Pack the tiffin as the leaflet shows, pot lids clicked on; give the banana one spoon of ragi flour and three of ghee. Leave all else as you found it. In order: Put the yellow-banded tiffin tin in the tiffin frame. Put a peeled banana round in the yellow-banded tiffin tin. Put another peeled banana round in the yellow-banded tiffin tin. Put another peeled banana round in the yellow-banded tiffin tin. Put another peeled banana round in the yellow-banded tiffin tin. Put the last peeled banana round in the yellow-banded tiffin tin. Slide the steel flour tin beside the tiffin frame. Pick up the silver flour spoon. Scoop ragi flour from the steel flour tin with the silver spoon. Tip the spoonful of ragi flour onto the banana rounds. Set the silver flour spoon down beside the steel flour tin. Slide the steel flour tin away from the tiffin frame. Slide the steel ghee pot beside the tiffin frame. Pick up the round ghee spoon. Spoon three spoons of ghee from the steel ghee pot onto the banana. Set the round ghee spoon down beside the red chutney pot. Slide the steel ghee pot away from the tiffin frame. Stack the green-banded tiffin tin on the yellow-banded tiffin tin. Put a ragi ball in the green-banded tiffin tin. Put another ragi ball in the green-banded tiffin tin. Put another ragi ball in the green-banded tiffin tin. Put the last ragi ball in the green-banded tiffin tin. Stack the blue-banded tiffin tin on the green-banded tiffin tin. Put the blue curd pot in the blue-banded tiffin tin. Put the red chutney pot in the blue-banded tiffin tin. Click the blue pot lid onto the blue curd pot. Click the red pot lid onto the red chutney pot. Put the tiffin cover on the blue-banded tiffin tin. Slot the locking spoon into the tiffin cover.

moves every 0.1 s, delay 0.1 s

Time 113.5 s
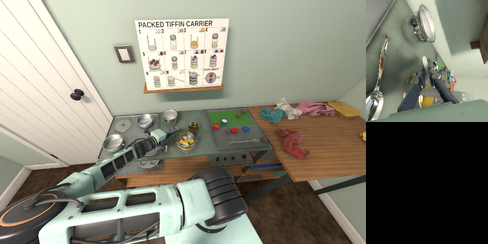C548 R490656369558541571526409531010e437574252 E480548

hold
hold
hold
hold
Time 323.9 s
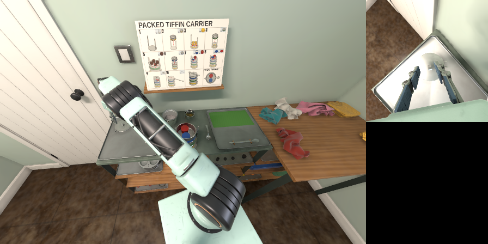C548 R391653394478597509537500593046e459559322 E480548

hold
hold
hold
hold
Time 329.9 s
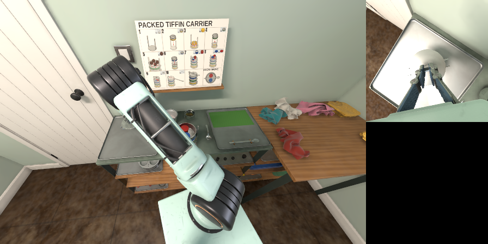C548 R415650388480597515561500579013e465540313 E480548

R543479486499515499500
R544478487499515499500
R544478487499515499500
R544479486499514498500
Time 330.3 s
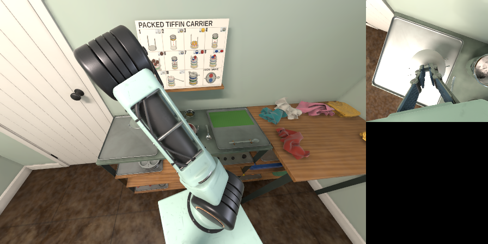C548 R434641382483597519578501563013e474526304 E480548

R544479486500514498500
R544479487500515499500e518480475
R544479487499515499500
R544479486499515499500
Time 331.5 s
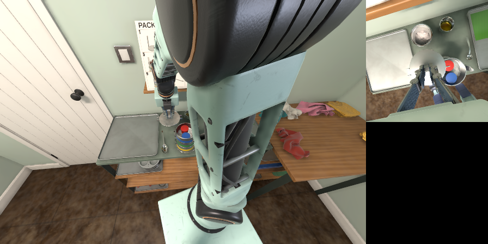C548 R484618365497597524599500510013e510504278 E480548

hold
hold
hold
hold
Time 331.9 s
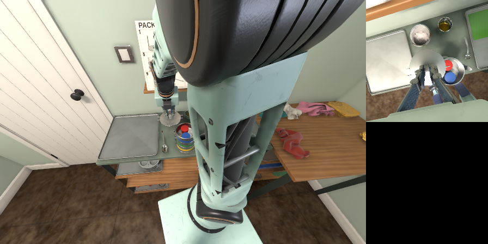C548 R484618365498597524600500510013e510504278 E480548

hold
hold
hold
hold
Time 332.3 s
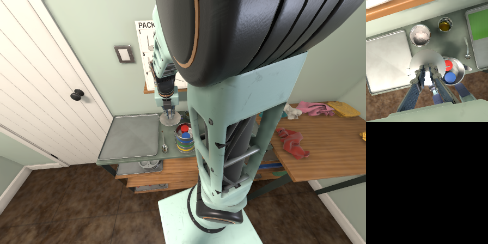C548 R484618365498597524600500510013e510504278 E480548

hold
hold
hold
hold
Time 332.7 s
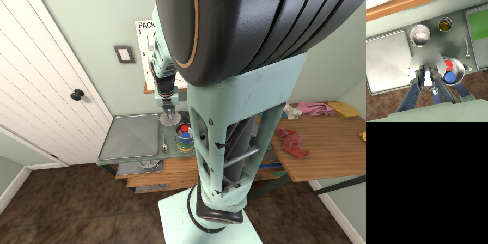C548 R484618365498597524600500510013e510504278 E480548

hold
hold
hold
hold
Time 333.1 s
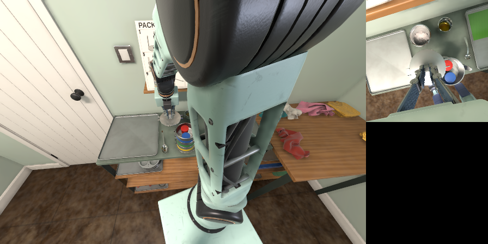C548 R484618365498597524600500510013e510504278 E480548

hold
hold
hold
hold
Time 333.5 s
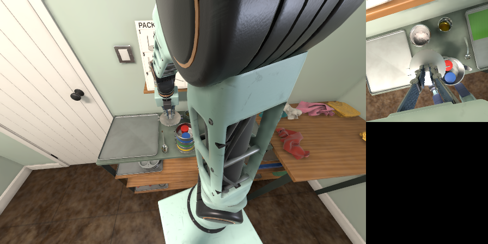C548 R484618365498597524600500510013e510504278 E480548

hold
hold
hold
hold
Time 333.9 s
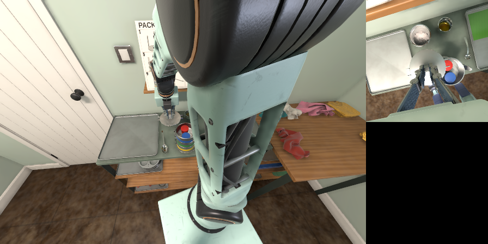C548 R484618365498597524600500510013e510504278 E480548

hold
hold
R502500500
R512499496
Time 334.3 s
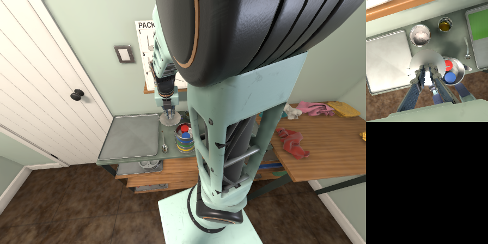C548 R484618365498597524600500510013e510504278 E480548

R524499491
R537500485
R544501483
R539503485499501500500
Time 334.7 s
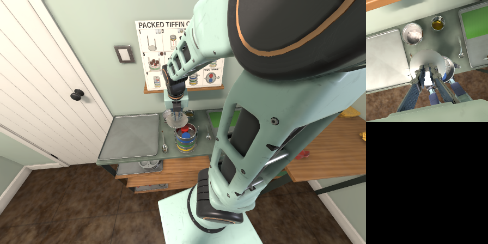C548 R496618360497597525599500510013e523503276 E480548

R529506488
R515509493
R507512497
R501514500e489499505
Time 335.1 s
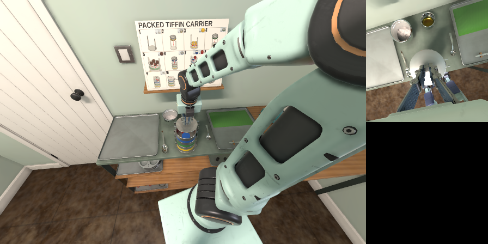C548 R507622356497597524600500510013e536503273 E480548

R499514500e486499506
R497515500
R496516500
R497516500
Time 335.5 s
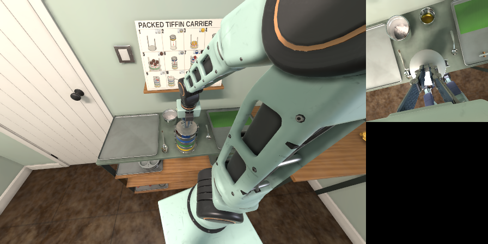C548 R506628356498597523600500510013e529503276 E480548

R498513502
R499506502
R499501502
hold
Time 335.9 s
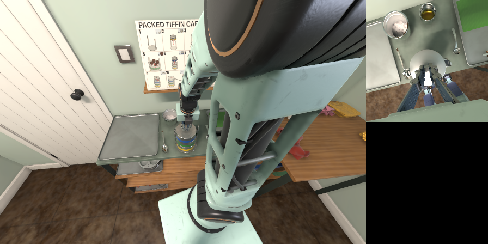C548 R506632355498597523600500509013e517503277 E480548

hold
R502500503
R504500503
hold
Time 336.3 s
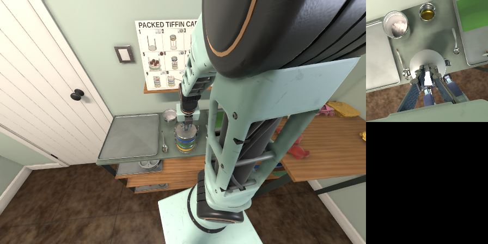C548 R507632356498597523600500509013e517503277 E480548

R502499502501500500500
hold
hold
hold
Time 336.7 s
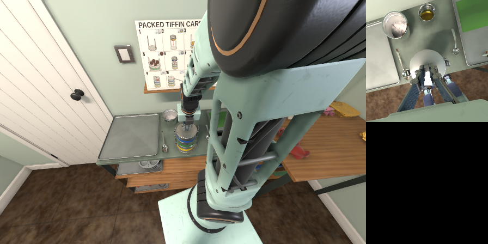C548 R507632356498597524600500509013e518503277 E480548

hold
hold
hold
hold
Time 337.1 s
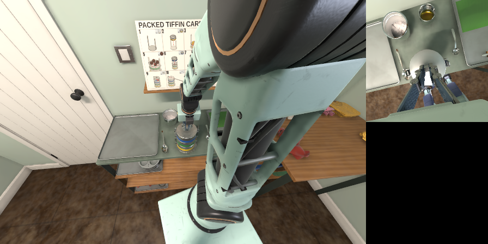C548 R507632356498597524600500509013e518503277 E480548

hold
hold
hold
hold
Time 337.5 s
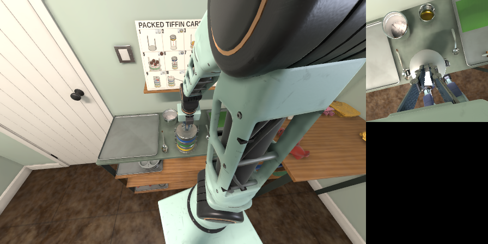C548 R507632356498597524600500509013e518503277 E480548

hold
hold
hold
hold
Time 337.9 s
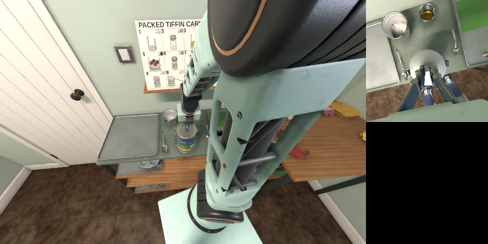C548 R507632356498597524600500509013e518503277 E480548

hold
hold
hold
hold
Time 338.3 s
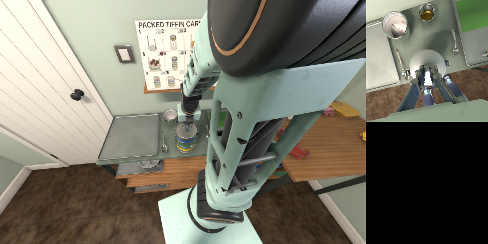C548 R507632356498597524600500509013e518503277 E480548

hold
hold
hold
hold
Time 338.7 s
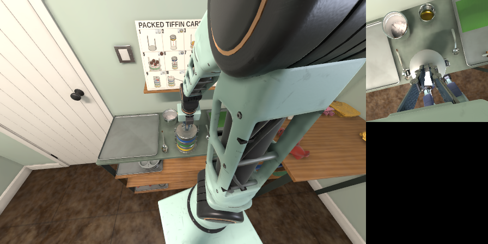C548 R507632356498597524600500509013e518503277 E480548

hold
hold
hold
hold
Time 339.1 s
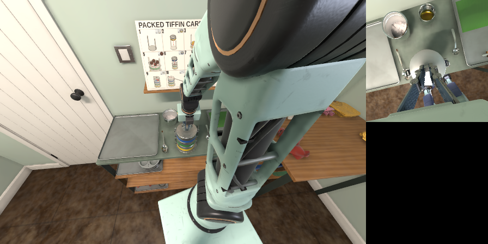C548 R507632356498597524600500509013e518503277 E480548

hold
hold
hold
hold
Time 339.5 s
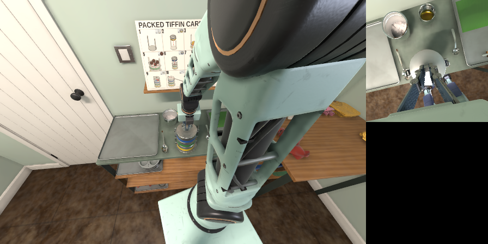C548 R507632356498597524600500509013e518503277 E480548

hold
hold
hold
hold
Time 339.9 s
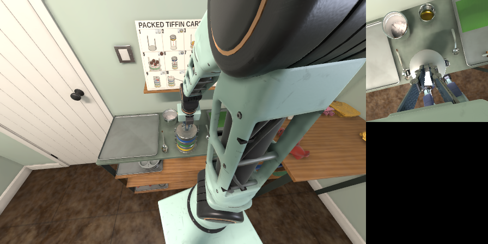C548 R507632356498597524600500509013e518503277 E480548

hold
hold
hold
hold
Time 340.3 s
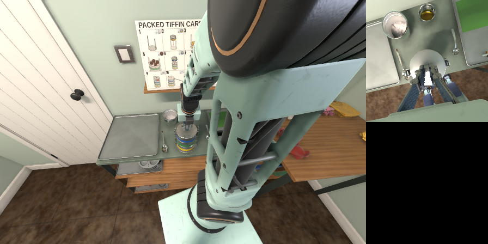C548 R507632356498597524600500509013e518503277 E480548

hold
hold
hold
hold
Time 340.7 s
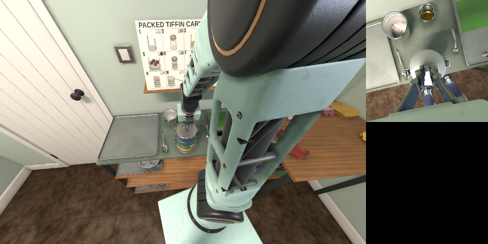C548 R507632356498597524600500509013e518503277 E480548

hold
hold
hold
hold
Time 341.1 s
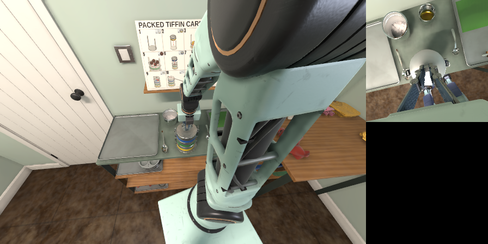C548 R507632356498597524600500509013e518503277 E480548

hold
hold
hold
hold
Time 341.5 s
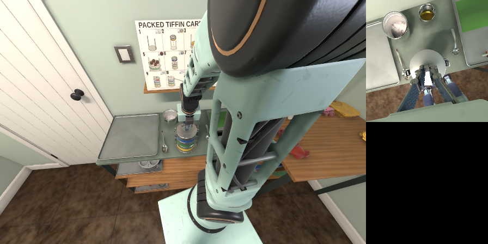C548 R507632356498597524600500509013e518503277 E480548

hold
hold
hold
hold
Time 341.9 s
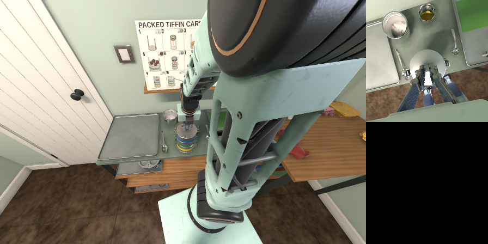C548 R507632356498597524600500509013e518503277 E480548

hold
hold
hold
hold
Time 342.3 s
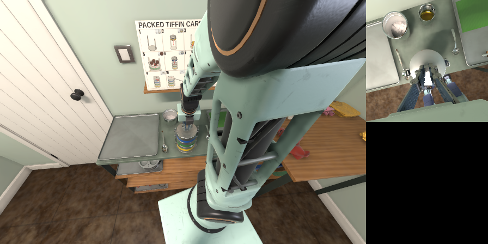C548 R507632356498597524600500509013e518503277 E480548

hold
hold
hold
hold
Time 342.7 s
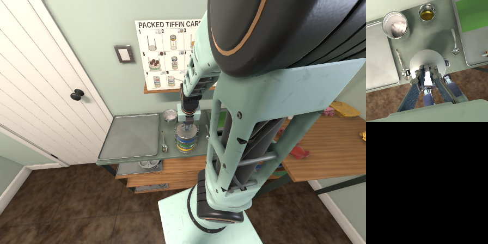C548 R507632356498597524600500509013e518503277 E480548

hold
hold
hold
hold
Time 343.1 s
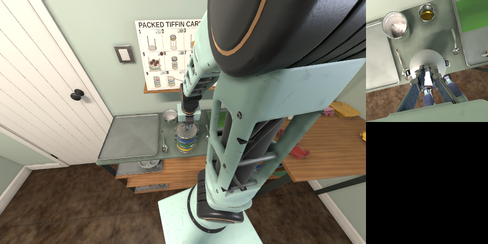C548 R507632356498597524600500509013e518503277 E480548

hold
hold
hold
hold
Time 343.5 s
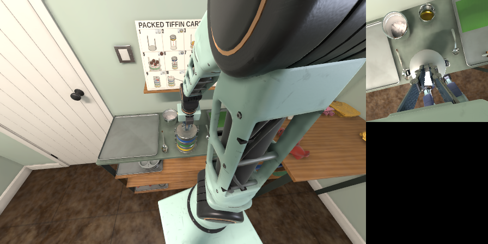C548 R507632356498597524600500509013e518503277 E480548

hold
hold
hold
hold
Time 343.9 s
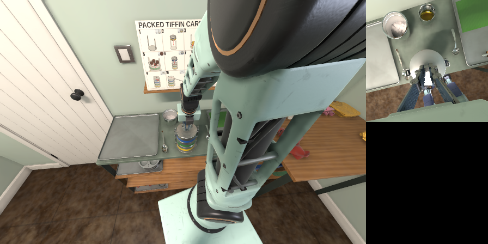C548 R507632356498597524600500509013e518503277 E480548

hold
hold
hold
hold
